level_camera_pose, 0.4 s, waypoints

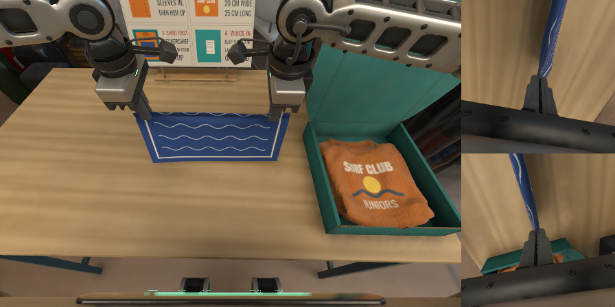R 93 312 320, 1 99 12, 2 -12 99, 2. L -184 310 324, 0 99 13, -2 13 -99, 2. Base. Head 0 55. Camera 1290, 0 82 57, 100 0 0
R523578330501599512502488599002 L454577331500599513498513401002 B500500500 E500500

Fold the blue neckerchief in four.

R517578338501598520502480598000 L448578340500598520498520402000
